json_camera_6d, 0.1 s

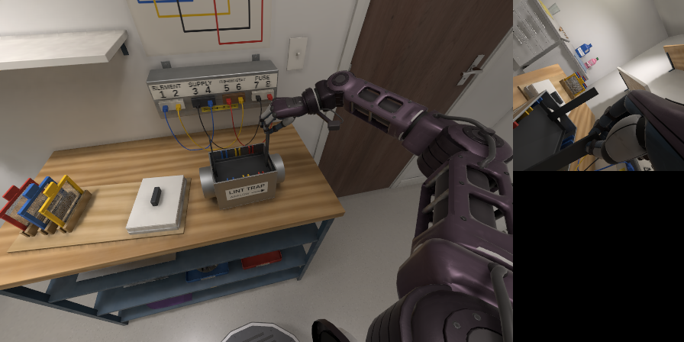R 34 -112 556, -48 47 74, -87 -12 -48, 2, tips 11 33 105, 16 46 103, 3 48 102, -8 34 56, -18 33 50. Base. Camera 567, 0 -68 -73
{"arm": {"position": [0.034, -0.112, 0.556], "rotation": [0.138, 0.874, -0.467, -0.867, -0.121, -0.483], "gripper": 0.002, "thumb": [0.011, 0.033, 0.105], "index": [0.016, 0.046, 0.103], "middle": [0.003, 0.048, 0.102], "ring": [-0.008, 0.034, 0.056], "little": [-0.018, 0.033, 0.050]}, "base": [0.000, 0.000, 0.000]}

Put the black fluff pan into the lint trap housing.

{"arm": {"position": [0.035, -0.091, 0.580], "rotation": [0.134, 0.871, -0.474, -0.863, -0.132, -0.487], "gripper": 0.000, "thumb": [0.013, 0.048, 0.099], "index": [0.017, 0.038, 0.100], "middle": [0.004, 0.041, 0.098], "ring": [-0.008, 0.034, 0.056], "little": [-0.018, 0.033, 0.050]}, "base": [0.000, 0.000, 0.000]}
